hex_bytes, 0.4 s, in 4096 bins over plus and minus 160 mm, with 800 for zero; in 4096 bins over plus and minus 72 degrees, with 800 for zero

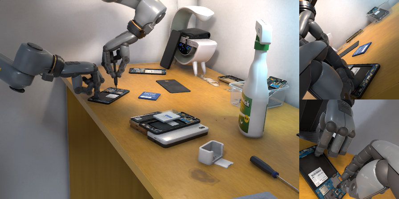R -93 313 1156, 0 100 1, -100 0 4, 0, tips 17 38 123, 24 54 124, 6 55 124, -14 43 56. L -142 361 1089, 43 88 22, -77 48 -41, 0, tips 23 -44 81, 23 -40 120, 6 -44 75, -13 -40 67. Base. Camera 377, 1 32 95, 100 -4 0

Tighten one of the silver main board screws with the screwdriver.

800800800800800800FFF800800800800800800800800800800800800800800800800800800FFF8008008008008017FA800800800800800800800800800
